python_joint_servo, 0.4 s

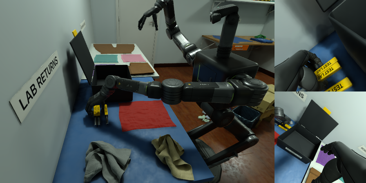R joints 163 71 -95 100 102 -109 30, 361 -389 427, 0 0 -100, 100 0 0, 96, tips 15 -12 123, 21 106 124, 4 106 125, -13 107 122, -28 104 102. L joints 94 -12 -94 26 64 -57 48, 728 -45 21, 0 0 -100, -100 -3 0, 42, tips 15 -18 124, 21 -76 125, 4 -76 125, -12 -76 122, -28 -78 109. Torso joints 186. Base. Camera 643 629 577, -19 -82 -53, -98 19 5
right.servo_j([2.843, 1.243, -1.651, 1.738, 1.786, -1.903, 0.525])
right.gripper.move(0.096)
right.move_thumb(0.015, -0.012, 0.123)
right.move_index(0.021, 0.106, 0.124)
right.move_middle(0.004, 0.106, 0.125)
right.move_ring(-0.013, 0.107, 0.122)
right.move_little(-0.028, 0.104, 0.102)
left.servo_j([1.642, -0.206, -1.646, 0.446, 1.117, -0.993, 0.846])
left.gripper.move(0.042)
left.move_thumb(0.015, -0.018, 0.124)
left.move_index(0.021, -0.076, 0.125)
left.move_middle(0.004, -0.076, 0.125)
left.move_ring(-0.012, -0.076, 0.122)
left.move_little(-0.028, -0.078, 0.109)
torso.move(0.186)
base.move(0.000, 0.000, 0.000)

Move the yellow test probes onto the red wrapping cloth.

right.servo_j([2.842, 1.243, -1.651, 1.739, 1.786, -1.901, 0.525])
left.servo_j([1.693, -0.181, -1.696, 0.508, 1.178, -1.020, 0.872])
left.gripper.move(0.051)
left.move_thumb(0.015, -0.014, 0.124)
left.move_index(0.021, -0.079, 0.125)
left.move_middle(0.004, -0.080, 0.125)
left.move_ring(-0.012, -0.080, 0.122)
left.move_little(-0.028, -0.082, 0.109)
